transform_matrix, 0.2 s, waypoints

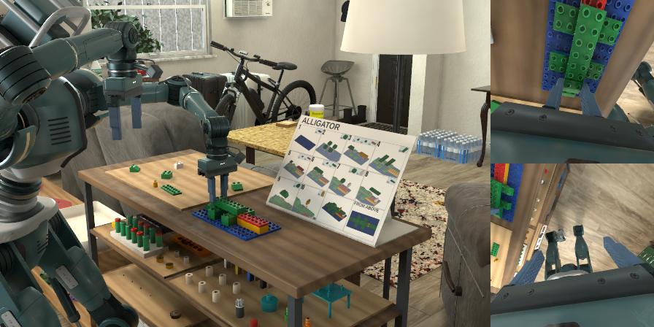R 331 -120 327, 0 0 -100, 0 -100 0, 110. L 463 207 56, -1 0 -100, -65 -76 0, 30. Base. Camera 825 -1292 590, -18 95 -27, 98 18 -1
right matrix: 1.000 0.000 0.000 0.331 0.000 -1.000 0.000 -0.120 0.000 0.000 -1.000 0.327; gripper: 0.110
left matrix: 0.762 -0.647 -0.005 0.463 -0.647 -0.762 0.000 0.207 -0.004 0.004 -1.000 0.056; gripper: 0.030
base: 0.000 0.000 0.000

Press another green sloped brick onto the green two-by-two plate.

left matrix: 0.755 -0.655 -0.006 0.463 -0.655 -0.755 -0.001 0.207 -0.004 0.004 -1.000 0.048; gripper: 0.000
base: 0.000 0.000 0.001
